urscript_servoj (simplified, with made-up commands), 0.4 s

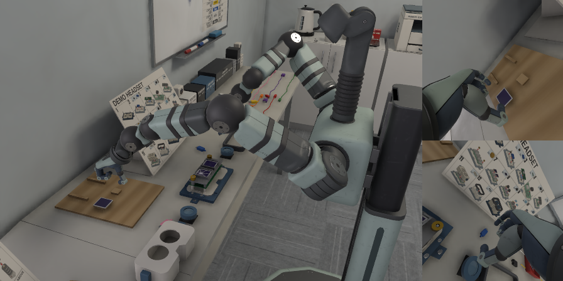R joints 137 22 59 118 67 5 9, 495 -115 114, 2 -1 -100, 99 -14 2, 32, tips 13 8 92, 13 70 92, 5 36 62, -9 34 55. L joints 131 19 14 74 17 -19 -22, 667 280 91, 0 -1 -100, -100 -2 0, 32, tips 13 -8 92, 13 -70 92, 6 -36 62, -8 -33 56. Torso joints 560. Base. Camera 46 1076 752, 31 -83 -47, -93 -37 3
right: servoj([2.3827, 0.3815, 1.0298, 2.0548, 1.1722, 0.0904, 0.1559])
right: rq_move(152)
right: set_thumb([0.013, 0.008, 0.092])
right: set_index([0.013, 0.070, 0.092])
right: set_middle([0.005, 0.036, 0.062])
right: set_ring([-0.009, 0.034, 0.055])
left: servoj([2.2837, 0.3298, 0.2503, 1.2938, 0.2881, -0.3234, -0.3898])
left: rq_move(153)
left: set_thumb([0.013, -0.008, 0.092])
left: set_index([0.013, -0.070, 0.092])
left: set_middle([0.006, -0.036, 0.062])
left: set_ring([-0.008, -0.033, 0.056])
set_torso([0.560])
set_base([0.000, 0.000, 0.0000])

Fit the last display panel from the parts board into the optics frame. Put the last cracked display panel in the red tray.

right: servoj([2.3531, 0.1243, 1.1490, 1.9437, 1.1765, -0.0065, 0.2654])
right: set_thumb([0.013, 0.008, 0.093])
right: set_index([0.012, 0.070, 0.092])
right: set_middle([0.005, 0.037, 0.061])
right: set_ring([-0.009, 0.033, 0.055])
left: servoj([2.1490, 0.3444, 0.2389, 1.1501, 0.2357, -0.3390, -0.4141])
left: rq_move(154)
left: set_thumb([0.013, -0.009, 0.092])
left: set_index([0.012, -0.070, 0.092])
set_torso([0.561])
set_base([0.000, 0.000, 0.0002])
